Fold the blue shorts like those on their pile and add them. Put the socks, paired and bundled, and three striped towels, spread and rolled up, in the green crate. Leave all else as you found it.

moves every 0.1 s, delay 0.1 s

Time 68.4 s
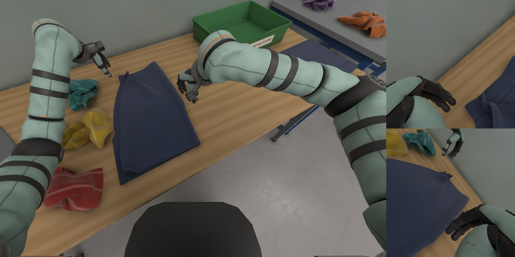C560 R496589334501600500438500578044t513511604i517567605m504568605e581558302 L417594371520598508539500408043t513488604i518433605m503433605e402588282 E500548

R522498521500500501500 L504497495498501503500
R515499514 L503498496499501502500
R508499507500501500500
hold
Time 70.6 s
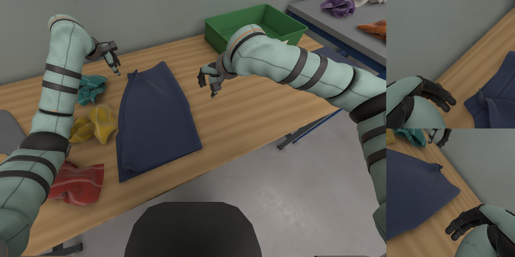C560 R511589339500600500446500584044t513511604i517567605m504568605e593558296 L426594373517598505530500404043t513488604i518433605m503433605e406586286 E500548

R509498492499504500500 L514498504500504500500 B505489520
R509498491499504500500 L514498504500504500500 B506489521
R509499491500504500500 L515498503500504500500 B506489521
R508499492500504500500 L515498503500505500500 B506489522
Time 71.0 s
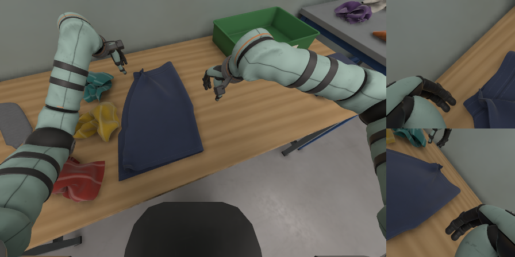C560 R515589336500600500451500587044t513511604i517567605m504568605e596557294 L432594375517599503524499403043t513488604i518433605m503433605e409585288 E500548

R508498491500505500500 L515498503501505500500 B506488523
R508498490500505500500 L515498503501504500500 B506488524
R509499489500505500500 L516498503500505500500 B506488524
R509499489500505500500 L517498502500505500500 B506488523
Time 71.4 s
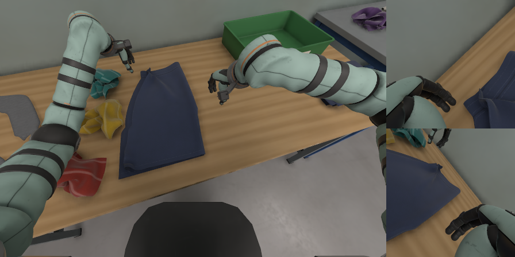C560 R518589332500600500458500591044t513511604i517567605m504568605e600555292 L439594377517599503517500401043t513488604i518433605m503433605e412584290 E500548

R508499489500504500500 L517499502500504500500 B507487524
R508498490500504500500 L516498502500505500500 B507487524
R508499490499505500500 L516498502500505499500 B506488524
R508499489499505500500 L516498501500505499500 B506488524
